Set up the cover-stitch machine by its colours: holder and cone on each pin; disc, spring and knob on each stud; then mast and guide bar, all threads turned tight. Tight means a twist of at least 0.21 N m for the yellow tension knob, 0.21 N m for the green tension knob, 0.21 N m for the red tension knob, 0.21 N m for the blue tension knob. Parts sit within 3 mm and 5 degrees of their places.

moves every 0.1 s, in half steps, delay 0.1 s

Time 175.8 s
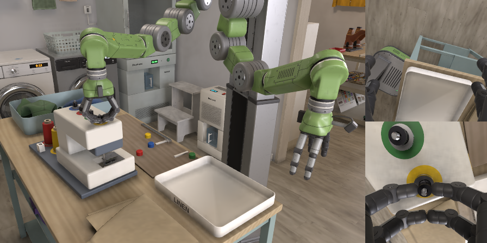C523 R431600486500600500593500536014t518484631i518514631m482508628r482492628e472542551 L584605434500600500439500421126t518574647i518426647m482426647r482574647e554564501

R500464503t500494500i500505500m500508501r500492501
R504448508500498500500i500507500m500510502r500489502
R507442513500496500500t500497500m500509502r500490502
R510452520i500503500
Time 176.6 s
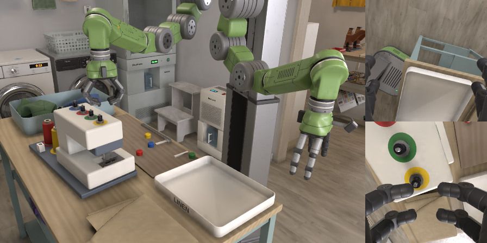C523 R434588491500600500592501538026t518479630i518521631m482520630r482480630e473544555 L584605434500600500439500421126t518574647i518426647m482426647r482574647e554564501

hold
hold
hold
Rt500500501m500501501r500499501
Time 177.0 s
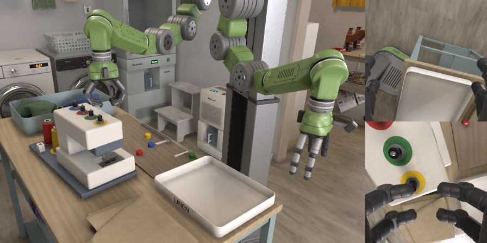C523 R435588492500600500592500539026t518479630i518521631m482520630r482480630e474545556 L584605434500600500439500421126t518574647i518426647m482426647r482574647e554564501

Rt500494507i500506506m500507507r500493507
Rt500482514i500522515m500523515r500477515
Rt500464516i500541516m500540516r500460516
Rt500457509i500544508m500544508r500456508
Rt500472502
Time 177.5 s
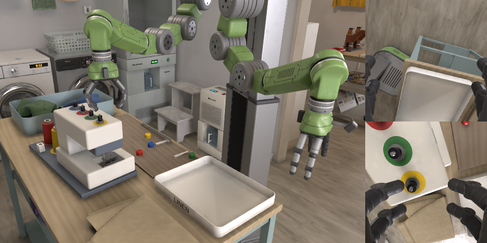C523 R435588492500600500592500539086t518450648i518552648m482552648r482448648e474545556 L584605434500600500439500421126t518574647i518426647m482426647r482574647e554564501

Rt500484498i500514498m500514498r500486498
hold
hold
R504496511t500505500i500497500m500498500r500502500
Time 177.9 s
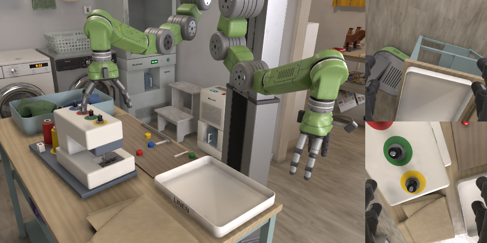C523 R435588492500600500592500539126t518427647i518574647m482573647r482427647e474545556 L584605434500600500439500421126t518574647i518426647m482426647r482574647e554564501

R509496517t500513500i500491500m500492500r500508500
R513494525i500488500m500489500r500512500
R517490531t500509499i500489499m500490499r500511499
R520486536t500505499i500489499m500490499r500510499
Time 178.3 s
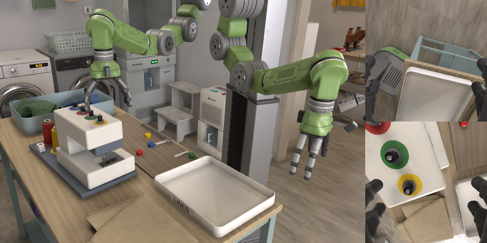C523 R436587496500600500592500539108t518439647i518563647m482564647r482437647e476548559 L584605434500600500439500421126t518574647i518426647m482426647r482574647e554564501

R523486538500498500500t500504500i500489500m500489500r500511500
R521490539t500504500i500487500m500488500r500512500
R520496536t500506500i500487500m500488500r500513500
R521506539501498498500t500508500i500488500m500488500r500512500
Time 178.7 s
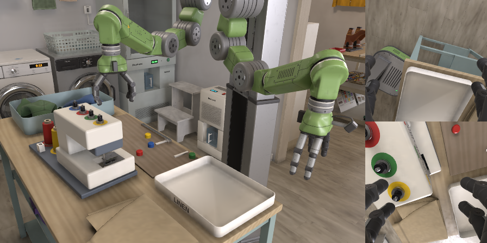C523 R441585504500600499592501540087t518445647i518548646m482550647r482451647e480550566 L584605434500600500439500421126t518574647i518426647m482426647r482574647e554564501

R522516543501496498500t500508500i500488500m500488500r500512500
R523526548501494498500t500509500i500488500m500488500r500512500
R525534550501494498500t500509500i500488500m500488500r500512500
R525540550500494500500t500509500i500488500m500488500r500512500
